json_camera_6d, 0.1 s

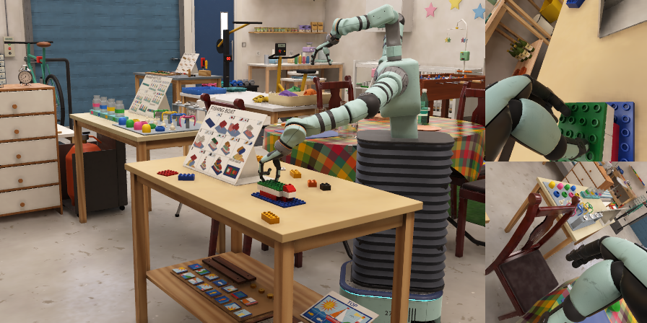R 390 -489 2909, 0 98 21, -80 -13 58, 81, tips 13 -10 103, 18 89 104, 3 90 105. L 96 64 2089, 4 98 20, 98 0 -18, 21, tips 12 -16 105, 12 -61 104, 5 -37 62. Base. Camera 563, 0 -98 -21
{"right": {"position": [0.390, -0.489, 2.909], "rotation": [-0.594, 0.165, -0.788, -0.805, -0.127, 0.580], "gripper": 0.081, "thumb": [0.013, -0.010, 0.103], "index": [0.018, 0.089, 0.104], "middle": [0.003, 0.090, 0.105]}, "left": {"position": [0.096, 0.064, 2.089], "rotation": [0.181, -0.205, 0.962, 0.983, 0.000, -0.184], "gripper": 0.021, "thumb": [0.012, -0.016, 0.105], "index": [0.012, -0.061, 0.104], "middle": [0.005, -0.037, 0.062]}, "base": [0.000, 0.000, 0.000]}

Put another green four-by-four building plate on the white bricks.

{"right": {"position": [0.388, -0.490, 2.907], "rotation": [-0.594, 0.167, -0.787, -0.805, -0.127, 0.580], "gripper": 0.081, "thumb": [0.013, -0.010, 0.103], "index": [0.018, 0.089, 0.104], "middle": [0.003, 0.090, 0.105]}, "left": {"position": [0.098, 0.080, 2.092], "rotation": [0.181, -0.204, 0.962, 0.983, 0.024, -0.179], "gripper": 0.022, "thumb": [0.013, -0.016, 0.105], "index": [0.013, -0.062, 0.105], "middle": [0.004, -0.037, 0.063]}, "base": [0.000, 0.000, 0.000]}
